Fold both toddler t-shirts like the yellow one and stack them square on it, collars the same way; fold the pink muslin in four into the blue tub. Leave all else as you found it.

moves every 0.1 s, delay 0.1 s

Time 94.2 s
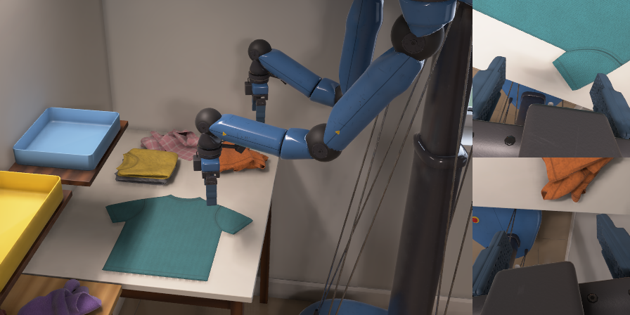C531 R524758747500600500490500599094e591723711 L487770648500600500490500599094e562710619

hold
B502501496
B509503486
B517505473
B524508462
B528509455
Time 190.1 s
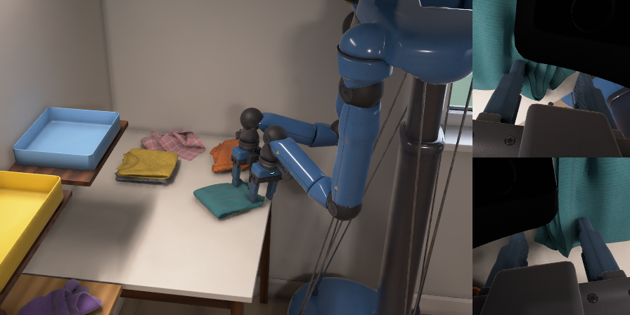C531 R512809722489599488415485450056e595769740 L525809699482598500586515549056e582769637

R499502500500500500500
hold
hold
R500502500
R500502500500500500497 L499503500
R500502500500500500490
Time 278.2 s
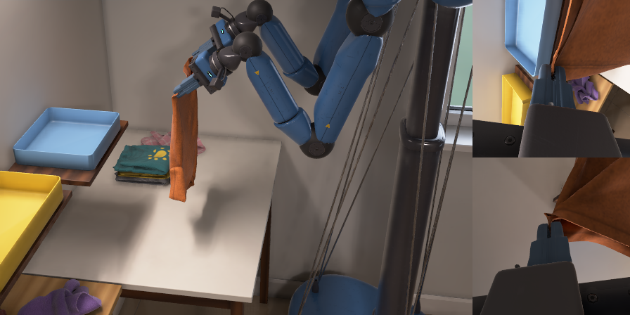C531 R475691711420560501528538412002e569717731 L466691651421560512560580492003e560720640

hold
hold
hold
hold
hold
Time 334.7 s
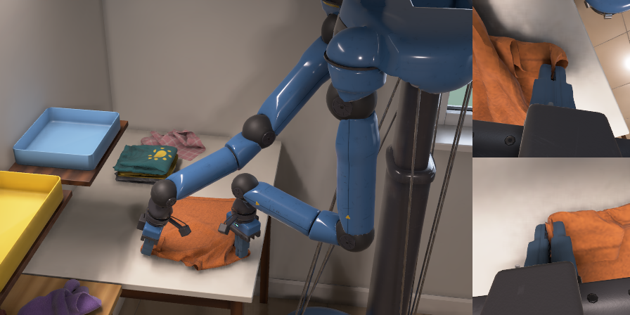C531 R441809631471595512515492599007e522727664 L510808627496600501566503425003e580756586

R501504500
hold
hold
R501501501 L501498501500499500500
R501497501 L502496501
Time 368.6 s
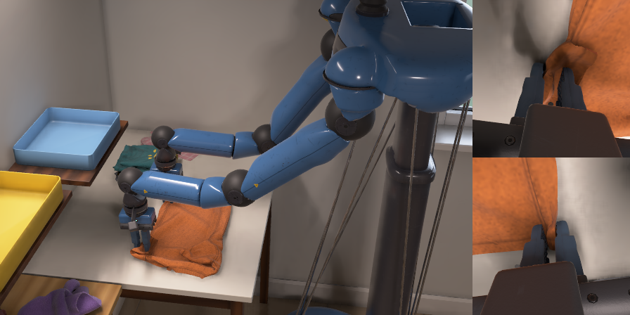C531 R451810698502600500401502515014e529753698 L438810636507600499599493486014e509740612

R500504500
R500504500500500500494 L499504500500500500494
L499503500
R499503500500500500503
L500504499
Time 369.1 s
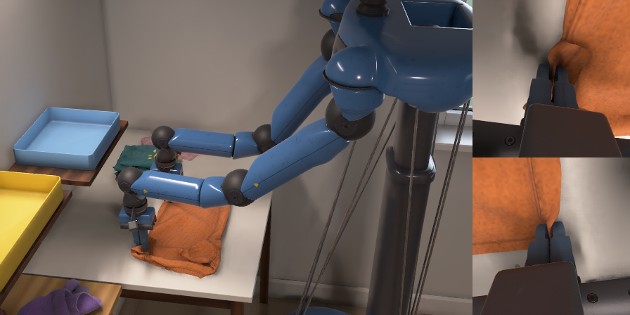C531 R451810698502600500401502515006e529753698 L438809636507600499599493486007e508740612

R499504500500500500495
hold
R500503500
L500503500
hold
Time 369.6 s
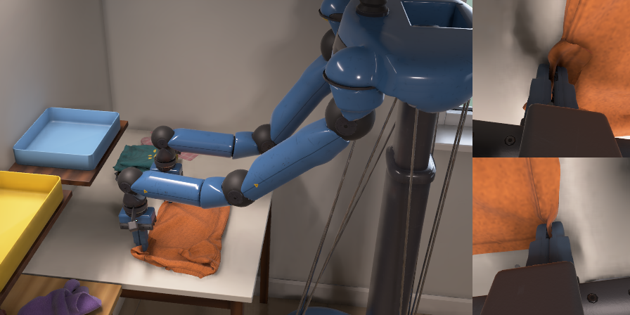C531 R451810698502600500401502515003e529753698 L438809636507600499599493486007e509740612

hold
hold
hold
L500504499
hold
hold
L500503499
hold
hold
hold
hold
hold
hold
hold
hold
hold
hold
hold
L500504500
hold
L500503499
hold
hold
hold
hold
hold
hold
hold
hold
hold
hold
L500502500
L500503500
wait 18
R501499500500500501500 L502498499500500501500
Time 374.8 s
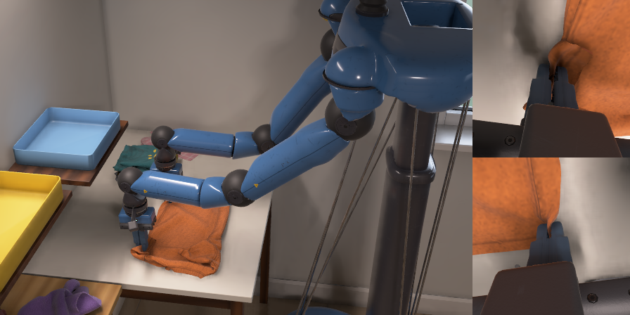C531 R451810698502600500401502515003e529753698 L438809636507600499599493486007e509740612

R503496500500500502500 L504494499500500502500
R505493500500500503500 L507491499501500503500
R507490500500500503500 L509489498501501504495
R509491499500500503500 L511488498501501505500
R508492499500500504500 L511488498501500505500
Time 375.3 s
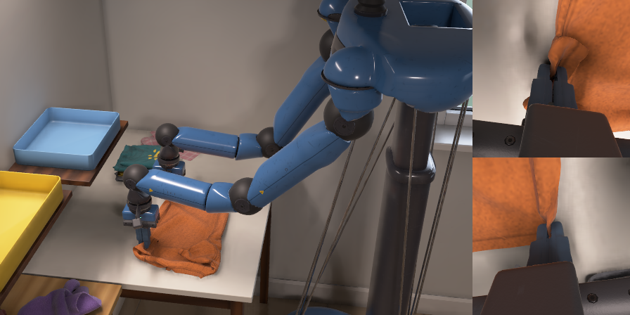C531 R453807698498600500401498515003e534756698 L440806635502600500599498485006e515746610

R508492499500500504500 L512489498501500505500
R508492499501500504500 L512489498501500505500
R509493498501500504500 L514488497500500506500
R510493498501500505500 L515488497500500506500
R510493499501500505500 L515491497501500506500
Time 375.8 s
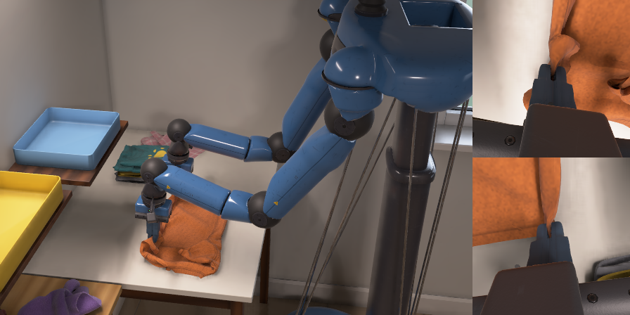C531 R458803697491600501402491515003e542760698 L447799634491600502598509485004e526755607

R510496499501500505500 L514494498501500506500
R509500499501500505500 L513498498501500507500
R509502499500500505500 L513501498501500507500
R508503498500500505500 L513504498501500507500
R508505498501500506500 L512506498501500507500
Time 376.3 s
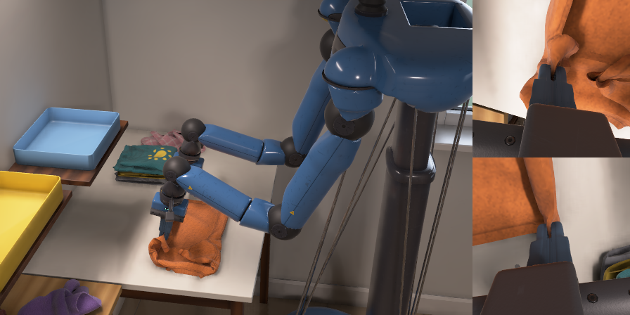C531 R463801696481598502403481514003e552763698 L455796633479598503597522486004e539761604

R508506499501500506500 L511507498501500507500
R508505499501500506500 L511506498501500507500
R507505499501500505500 L511507498501500507500
R507506499501500505500 L511508499501500506500
R506506499501500505500 L510509499501500506500
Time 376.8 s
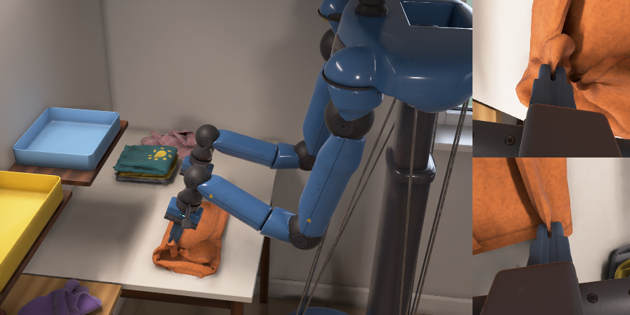C531 R467804696471596504406470514003e562766698 L461800632466594505593535486004e552766599

R506506499501500505500 L510510498501500506500
R505504499500500504500 L508508499501500505500
R504503499500500503500 L505506499501500503500
R502502500 L503503500
L501501500
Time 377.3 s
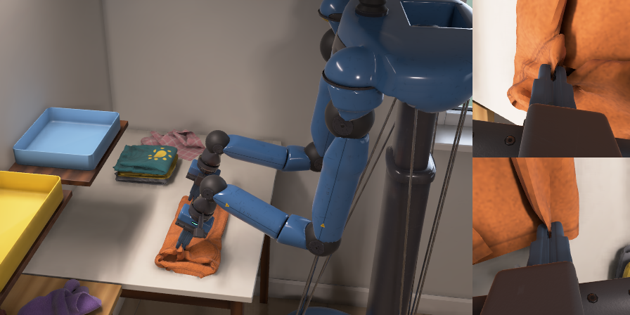C531 R470807695463593505408463514003e570767698 L466804631457590507589543487004e562767595

hold
hold
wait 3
L500500500
R500501500 L500501500
R500502500 L500502500
